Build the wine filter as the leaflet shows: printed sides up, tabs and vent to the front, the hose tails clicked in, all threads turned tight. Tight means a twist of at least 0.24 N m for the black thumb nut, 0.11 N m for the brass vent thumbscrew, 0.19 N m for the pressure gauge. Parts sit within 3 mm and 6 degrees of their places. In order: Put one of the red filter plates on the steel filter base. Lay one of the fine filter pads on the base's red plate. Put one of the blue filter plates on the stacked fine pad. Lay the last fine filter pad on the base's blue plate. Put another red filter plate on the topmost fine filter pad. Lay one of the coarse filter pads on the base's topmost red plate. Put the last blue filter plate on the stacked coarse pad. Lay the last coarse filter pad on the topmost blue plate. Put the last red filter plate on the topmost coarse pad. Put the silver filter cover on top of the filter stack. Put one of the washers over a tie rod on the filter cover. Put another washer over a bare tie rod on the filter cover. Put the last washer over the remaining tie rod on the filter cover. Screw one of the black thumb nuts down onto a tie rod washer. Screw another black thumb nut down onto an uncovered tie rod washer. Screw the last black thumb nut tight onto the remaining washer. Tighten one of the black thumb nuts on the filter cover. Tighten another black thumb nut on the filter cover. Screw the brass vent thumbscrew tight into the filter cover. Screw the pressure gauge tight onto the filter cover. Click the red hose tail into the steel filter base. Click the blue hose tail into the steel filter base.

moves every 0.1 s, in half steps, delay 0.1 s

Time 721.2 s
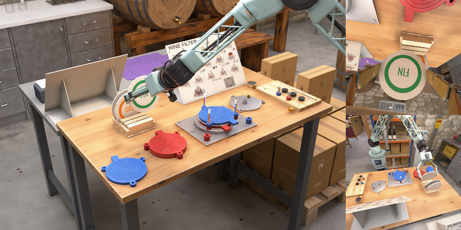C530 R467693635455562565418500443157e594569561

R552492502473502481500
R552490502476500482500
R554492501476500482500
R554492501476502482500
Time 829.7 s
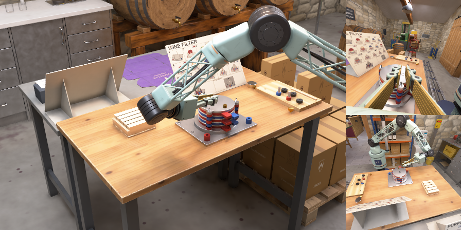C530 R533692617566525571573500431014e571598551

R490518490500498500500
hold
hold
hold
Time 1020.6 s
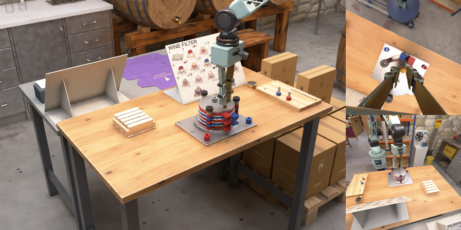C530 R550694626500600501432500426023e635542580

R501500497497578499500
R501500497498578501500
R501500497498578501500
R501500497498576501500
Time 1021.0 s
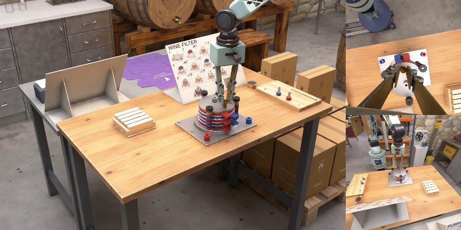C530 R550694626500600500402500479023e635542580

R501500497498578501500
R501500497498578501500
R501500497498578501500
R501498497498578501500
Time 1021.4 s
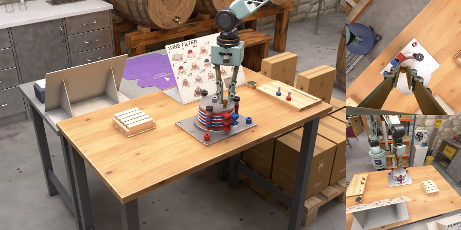C530 R551694626500600501408500538023e635542580

R500498496500578500500
R498498497500578500500
R499498498498578501500
R499498498498578501500
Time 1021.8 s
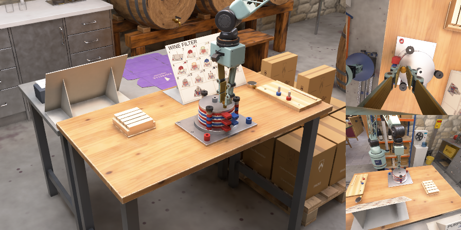C530 R551694626501600501453500588023e635542580

R499498498498578501500
R499498498500578500500
R499498498500570500500
R499498498498556501500
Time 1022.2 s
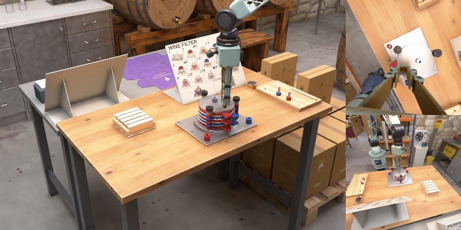C530 R551694626500600500505500600023e635542580

R499498498498536501500
R499498498500514500500
hold
hold
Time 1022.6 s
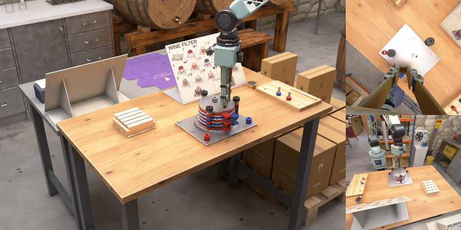C530 R551694626500600500534500594023e635542580

R499498498500498500510
R499498498500498500508
hold
hold
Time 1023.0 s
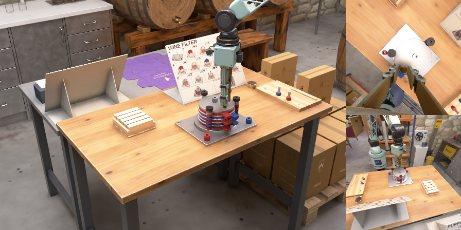C530 R551694626500600500533500594031e635542580

R500500500500492500500
R500500500500464500500
R500500500500434500500
R500502500498422501500
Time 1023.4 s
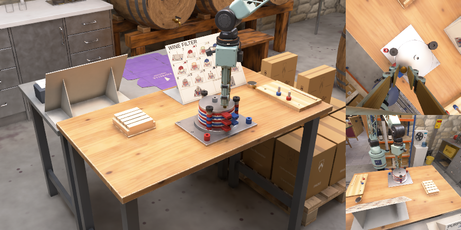C530 R551694626500600500514500599031e635542579

R500500500498422501500
R501500502500422500500
R500500500500422500500
R500500500500422500500
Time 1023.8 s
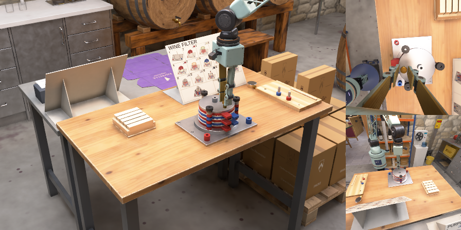C530 R551694626500600500454500589031e636542580

R500500500500422500500
R500500500500422500500
R500500500500422500500
R500500500500422500500
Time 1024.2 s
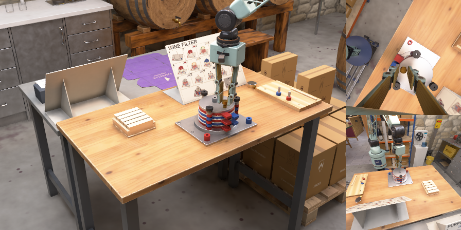C530 R551694626500600500412500547031e635542580

R500500500500422500500
R500500500500422500500
R500500500500422500500
R500500500500422500500
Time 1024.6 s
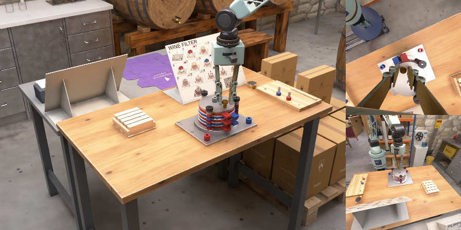C530 R551694626500600500401500487031e636542580

R500500500500422500500
R500500500500422500500
R500500500500422500500
R500500500500422500500
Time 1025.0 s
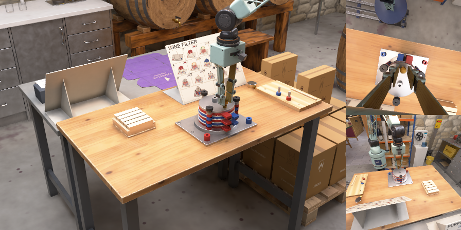C530 R551694626500600500426500432031e636542580

R500500500500422500500
R500500500500422500500
R500500500500422500500
R500500500500422500500
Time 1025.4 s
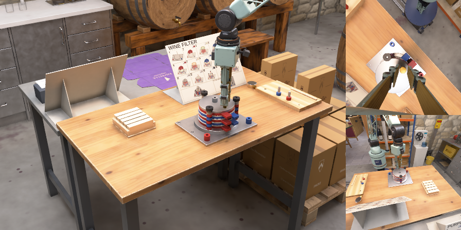C530 R551694626500600500479500402031e635542580

R500500500500422500500
R500500500500422500500
R500500500500422500500
R500500500500422500500
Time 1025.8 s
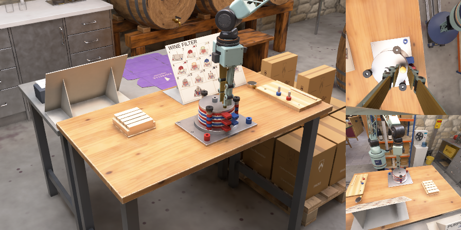C530 R551694626500600500539500408031e635542580

R500500500500422500500
R500500500500422500500
R500500500500422500500
R500500500500422500500
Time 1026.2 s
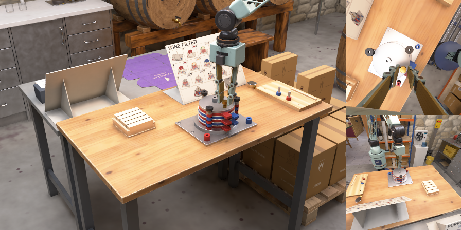C530 R551694626500600500585500447031e635542580

R500500500500422500500
R500500500500422500500
R500500500500422500500
R500500500500422500500
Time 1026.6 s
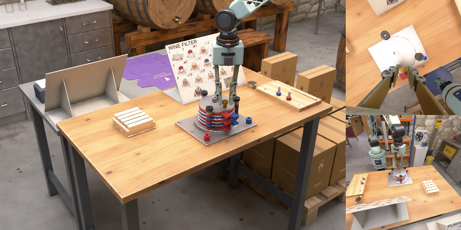C530 R551694626500600500600500505031e635542580

R500500500500422500500
R500500500500422500500
R500500500500428500500
R500502500500440500500
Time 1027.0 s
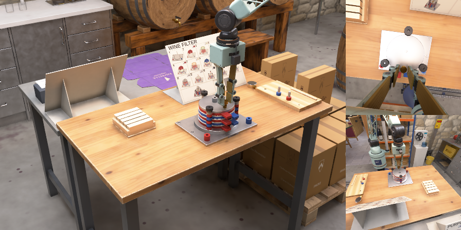C530 R551694626500600500579500561031e635542580

R500502500498456501500
R500500500498480501500
R501500502
hold
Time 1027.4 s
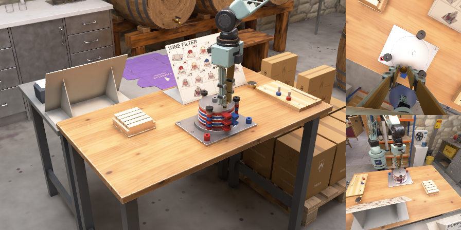C530 R551694626500600500560500580031e635542580

R500500500500500500483
R500500500
hold
hold
hold
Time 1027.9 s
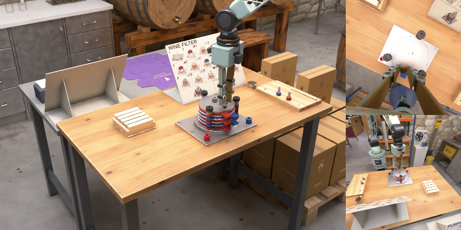C530 R551695626500600500560500580031e635542580

hold
hold
hold
R499500498500514500500
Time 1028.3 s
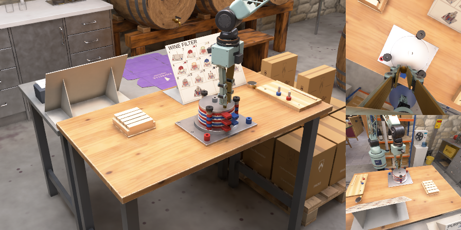C530 R551695626500600500560500580023e635542580

R499500498500544500500
R499500498500570500500
R500500500500578500500
R500500500500578500500
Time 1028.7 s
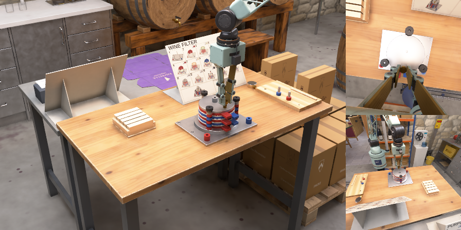C530 R551695626500600500586500552023e635542580

R500500500500580500500
R500500500500578500500
R500500500500578500500
R500500500500578500500
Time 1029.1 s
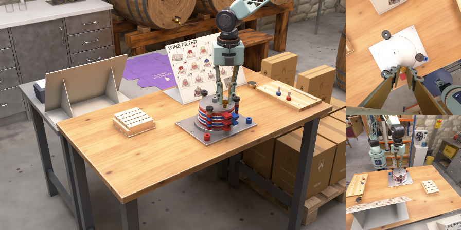C530 R551695626500600500600500493023e635542580

R500500500500578500500
R500500500499578498500
R500500500499578498500
R502500499500578500500
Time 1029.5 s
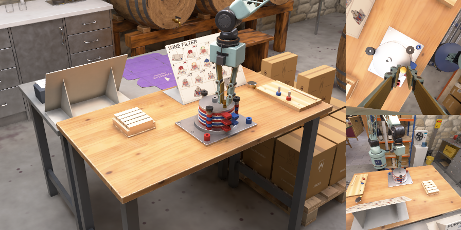C530 R550695626500600500573500431023e635542580

R502500499500578500500
R502498499499578498500
R502498499500578500500
R502498499500578500500
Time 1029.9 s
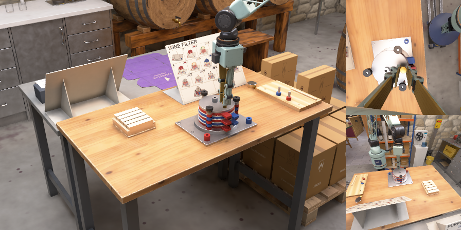C530 R550695626500600500527500404023e635542580

R502498499497578499500
R502498499499578498500
R502498499500578500500
R502498499498578501500
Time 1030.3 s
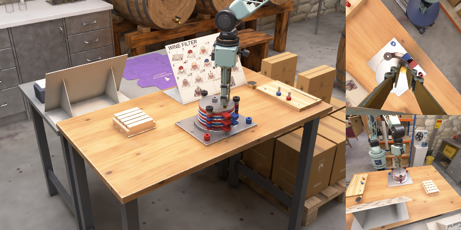C530 R550695626500600501467501406023e635542580

R502498499498580501500
R501498497499580498500
R501498497499578498500
R501498497498576501500
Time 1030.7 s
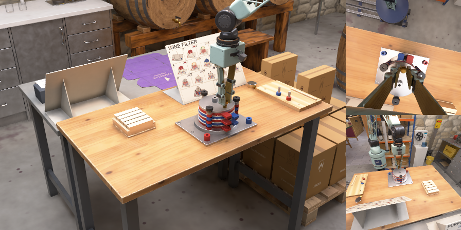C530 R550695626500600500418500442023e635542580

R501498497500578500500
R501498497500578500500
R501498497498578501500
R501498497498578501500
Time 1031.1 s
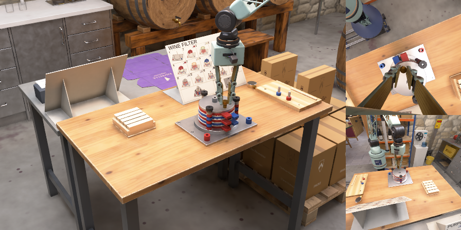C530 R551695626500600501400500499023e635542580

R501498497497578499500
R501498497498578501500
R501498497498578501500
R500498496500578500500
